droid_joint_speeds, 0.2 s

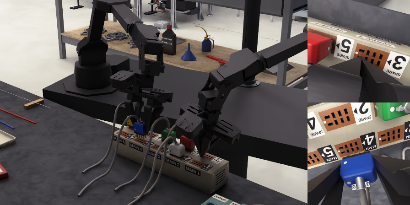R joints 53 33 69 -14 69 69, 424 -65 103, 29 0 -96, 21 98 7, 33. L joints 41 32 75 12 67 25, 424 104 72, -5 -20 -98, 20 96 -21, 0. Camera 1428 525 678, -80 -44 -40, -48 88 -1

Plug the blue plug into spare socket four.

[0.06, 0.30, -0.60, -0.12, 0.78, -0.12, 0.65, 0.00, 0.00, 0.00, 0.00, 0.00, 0.00, 1.00]
